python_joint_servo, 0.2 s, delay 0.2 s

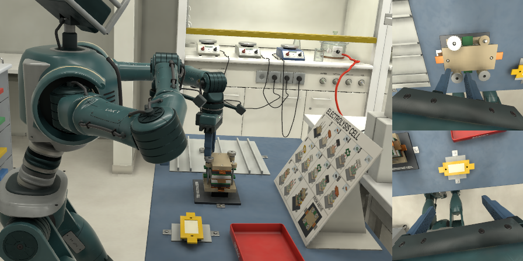R joints 94 61 -69 143 112 -103 86, 256 -202 216, -1 0 -100, 0 -100 0, 110. L joints 85 26 -84 102 -93 95 -128, 430 63 127, 0 0 -100, -41 -91 0, 33. Torso joints 375. Base. Camera 128 -1343 619, 17 94 -29, 99 -16 5
right.servo_j([1.644, 1.057, -1.197, 2.504, 1.960, -1.800, 1.500])
right.gripper.move(0.110)
left.servo_j([1.491, 0.456, -1.461, 1.785, -1.628, 1.658, -2.241])
left.gripper.move(0.033)
torso.move(0.375)
base.move(0.000, 0.000, 0.000)

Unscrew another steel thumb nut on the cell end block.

left.gripper.move(0.000)
